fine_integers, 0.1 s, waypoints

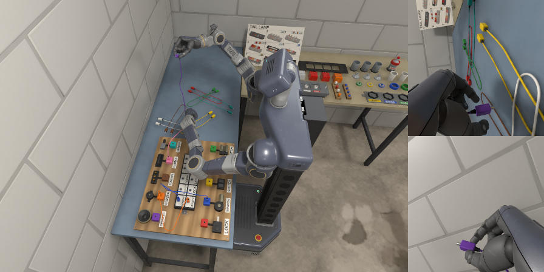R 493 -255 561, 35 89 -29, 90 -24 35, 3, tips 15 33 124, 16 58 125, 6 45 63, -10 43 56, -22 42 51. L 484 -290 71, 59 -45 -67, 60 80 0, 19, tips 15 -24 124, 15 -70 126, 6 -44 74, -10 -40 66, -22 -39 60. Base. Camera 241 778 1289, 7 -61 -79, -99 -12 0
49277,-25475,56120,-15618,-15573,-14975,338,1545,3292,12435,1586,5764,12517,641,4496,6275,-1008,4283,5603,-2188,4216,5113,48388,-29030,7085,7368,22088,-3276,1865,1484,-2365,12440,1547,-7049,12562,612,-4411,7407,-981,-4041,6609,-2151,-3866,5957,0,0,0

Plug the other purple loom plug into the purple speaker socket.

49244,-25501,56110,-15740,-15475,-14930,0,1639,4079,12143,1671,5099,12297,634,4484,6329,-1020,4310,5594,-2096,4128,5160,48305,-28990,7040,7268,22095,-3239,1852,1555,-2313,12439,1536,-7064,12560,607,-4409,7413,-988,-4017,6533,-2129,-3862,5959,-2,-22,0
